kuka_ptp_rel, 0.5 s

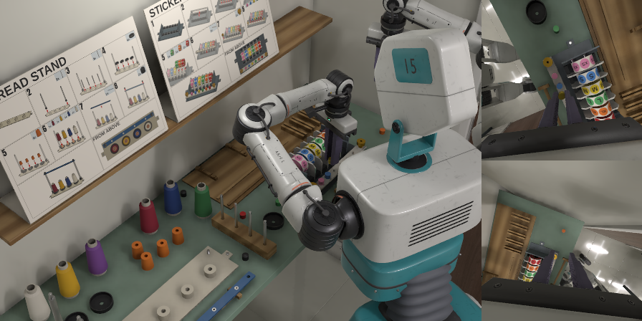R joints 121 39 -99 76 -69 106 92, 506 -260 240, 0 0 -100, -81 -58 0, 36. L joints 106 7 -96 90 -74 87 -1, 414 -29 93, -1 1 -100, 99 14 0, 16. Torso joints 277. Base. Camera -810 832 1382, 68 -32 -66, -44 -90 -2

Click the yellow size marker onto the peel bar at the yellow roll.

R: PTP_REL {A1 0.03, A2 0.02, A3 0.02, A4 -0.10, A5 0.01, A6 0.06, A7 -0.10}
L: PTP_REL {A1 -1.74, A2 -3.07, A3 -2.99, A4 -2.54, A5 -1.15, A6 -3.30, A7 0.16}
L: GRIP(0.5)
